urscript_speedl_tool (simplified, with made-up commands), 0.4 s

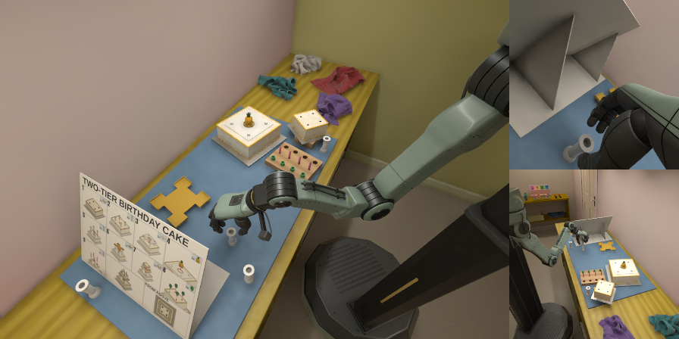R -75 681 353, -5 100 1, -97 -5 25, 45, tips 19 24 149, 31 88 150, 8 88 150, -13 48 80. Base. Camera 790, 0 75 66, 100 1 0

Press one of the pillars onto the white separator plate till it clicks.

speedl(in_tool([-0.001, -0.004, 0.079, 0.01, 0.00, 0.00]), a=5)
rq_move(170)
set_thumb([0.000, 0.002, 0.001])
set_index([0.001, 0.000, 0.001])
set_middle([0.000, -0.005, 0.000])
set_ring([0.000, 0.000, 0.000])
set_base([0.000, 0.000, 0.000])
